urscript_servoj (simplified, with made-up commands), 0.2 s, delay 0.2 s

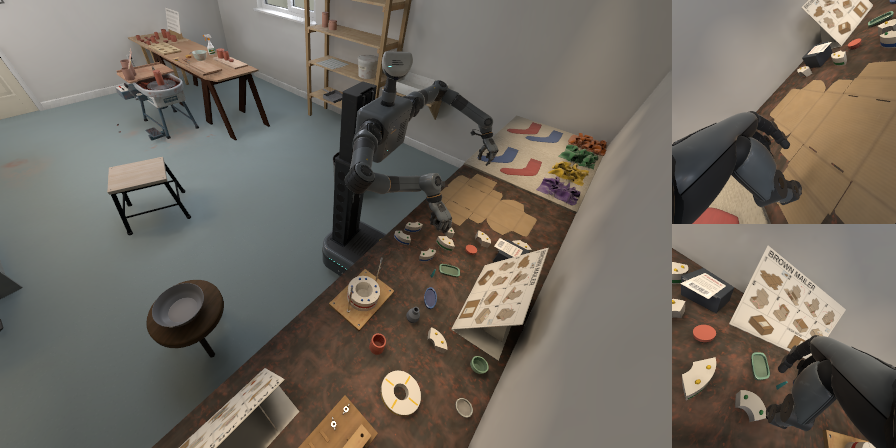R joints 53 81 -77 134 32 -74 101, 512 -226 939, 0 -1 -100, 93 -36 0, 31, tips 17 14 123, 26 79 125, 6 43 75, -13 40 67. L joints 13 94 -32 86 127 -39 -48, 517 540 907, 3 -4 -100, -90 44 -5, 31, tips 16 -14 123, 26 -78 125, 6 -44 75, -13 -40 66. Torso joints 681. Base. Camera 631 -1237 1859, -39 57 -72, 80 59 4
right: servoj([0.9283, 1.4083, -1.3458, 2.3351, 0.5587, -1.2936, 1.7624])
right: rq_move(173)
right: set_thumb([0.017, 0.014, 0.123])
right: set_index([0.026, 0.079, 0.125])
right: set_middle([0.006, 0.043, 0.075])
right: set_ring([-0.013, 0.040, 0.067])
left: servoj([0.2266, 1.6422, -0.5645, 1.5005, 2.2172, -0.6840, -0.8310])
left: rq_move(173)
left: set_thumb([0.016, -0.014, 0.123])
left: set_index([0.026, -0.078, 0.125])
left: set_middle([0.006, -0.044, 0.075])
left: set_ring([-0.013, -0.040, 0.066])
set_torso([0.681])
set_base([0.000, 0.000, 0.0000])

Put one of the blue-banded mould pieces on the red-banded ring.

right: servoj([0.9262, 1.1974, -1.4161, 2.1564, 0.5183, -1.5309, 1.8386])
right: set_index([0.027, 0.079, 0.125])
right: set_ring([-0.013, 0.040, 0.066])
left: servoj([0.2291, 1.6386, -0.5653, 1.4968, 2.2146, -0.6865, -0.8308])
left: set_thumb([0.016, -0.013, 0.123])
left: set_index([0.026, -0.079, 0.125])
left: set_middle([0.006, -0.044, 0.074])
